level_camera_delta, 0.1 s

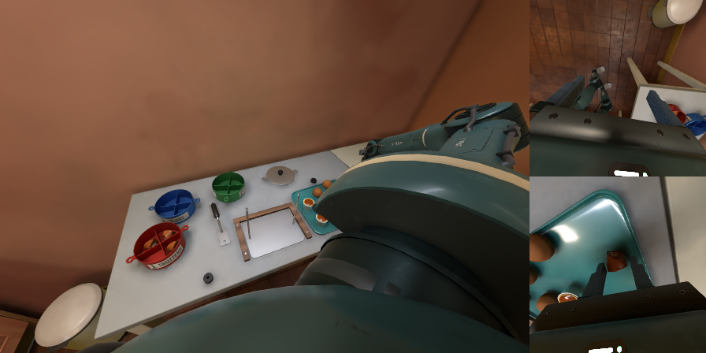R 399 542 526, 1 100 1, 99 -1 16, 42. L -470 335 -88, 0 100 0, -23 1 97, 110. Base. Head -44 42. Camera 572, 0 67 75, 100 0 0

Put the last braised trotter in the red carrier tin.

R500500500500500500497 L500500500 E501500
